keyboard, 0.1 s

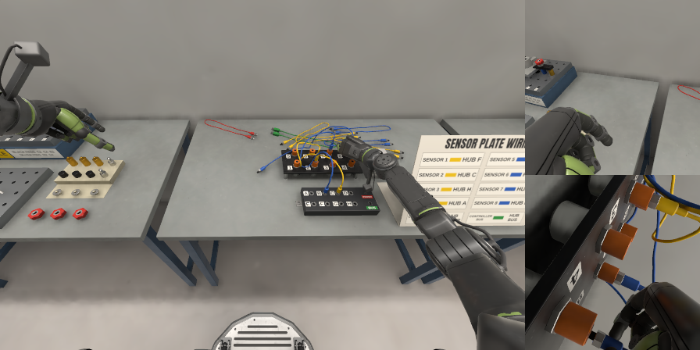R 353 522 635, 36 33 87, -93 2 37, 1, tips 17 35 107, 18 57 109, 7 45 63, -10 43 56, -22 42 51. L -362 282 370, 36 88 30, 64 0 -76, 48, tips 15 -4 124, 15 -90 125, 7 -44 75, -10 -40 66, -21 -39 59. Base. Head 0 48. Camera 619, 0 74 67, 100 0 0

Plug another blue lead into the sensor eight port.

R> f2 x1 L> x1
